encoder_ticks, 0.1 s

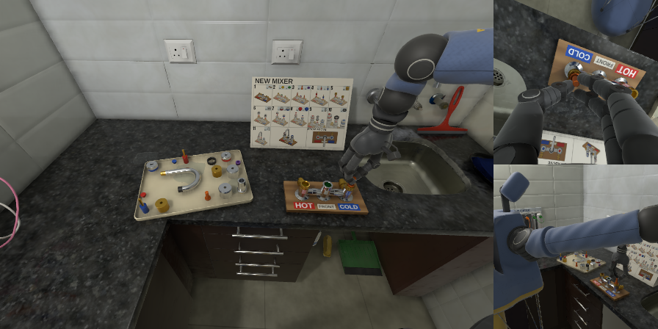R joints 131 65 -131 128 -76 14 51, 566 -405 117, -3 6 -100, -12 99 7, 1, tips 0 -14 177, 15 12 178, -15 7 176. Torso joints 660. Base. Head -6 44. Camera 137 -16 620, 71 -7 -70, -10 -99 -1
3537,2787,555,3499,1188,2205,2628,1,0,-14,177,15,12,178,-15,7,176,660,0,0,2048,1981,2547

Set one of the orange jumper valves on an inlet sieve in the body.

3545,2784,541,3500,1197,2204,2629,0,0,-9,175,15,4,175,-15,7,176,659,0,0,2048,1983,2547
